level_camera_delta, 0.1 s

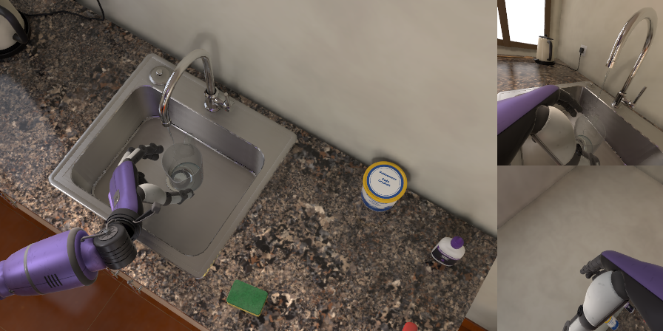R 23 1137 -63, -27 -4 96, 94 -25 25, 168, tips 26 -19 216, 37 182 218, 7 183 219, -22 184 213, -49 181 180. L -262 1742 689, 58 68 45, 61 -1 -79, 131, tips 26 -3 218, 41 -160 219, 11 -160 219, -17 -70 116, -37 -68 104. Camera 2668, -2 93 38, 100 2 0

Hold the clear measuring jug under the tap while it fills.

R501501500500500500500t500500500m500500500r500500500 L503537535499499503479t500488500i500512500m500512500r500500500l500500500
